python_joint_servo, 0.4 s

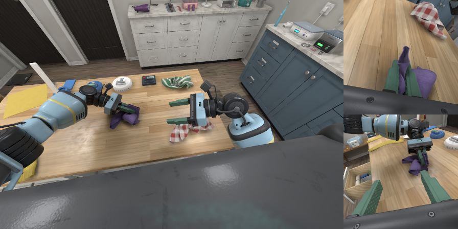R joints 29 25 -16 128 -105 67 -33, 401 -57 1018, 25 92 -31, 96 -27 -1, 70. L joints 80 28 -78 50 139 -76 87, 547 120 882, -23 -87 -44, -97 18 15, 8. Torso joints 471. Base. Head -10 55. Camera 141 -12 1380, 57 -10 -82, -17 -99 0
right.servo_j([0.509, 0.430, -0.283, 2.233, -1.825, 1.167, -0.571])
right.gripper.move(0.070)
left.servo_j([1.396, 0.488, -1.367, 0.866, 2.421, -1.333, 1.515])
left.gripper.move(0.008)
torso.move(0.471)
base.move(0.000, 0.000, 0.000)
head.move(-0.172, 0.958)

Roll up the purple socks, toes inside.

left.servo_j([1.421, 0.445, -1.405, 0.901, 2.437, -1.263, 1.562])
left.gripper.move(0.007)
